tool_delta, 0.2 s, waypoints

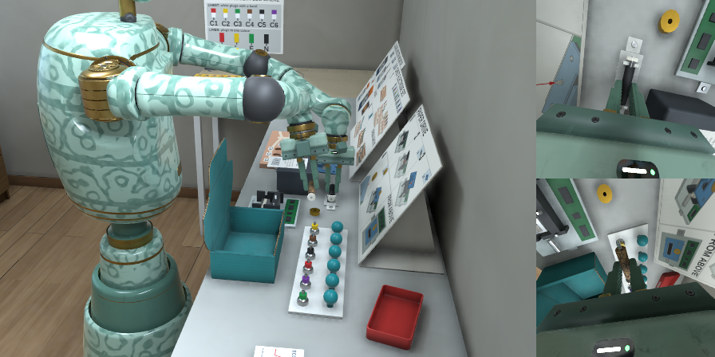R 108 590 1195, 18 94 -29, 97 -22 -10, 15. L 185 690 1380, -3 98 -20, -99 0 14, 15. Base. Camera 721, 0 43 90, 100 0 0

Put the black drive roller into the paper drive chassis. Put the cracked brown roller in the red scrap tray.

R451534523499500498485 L503501489500500500485 B500500500
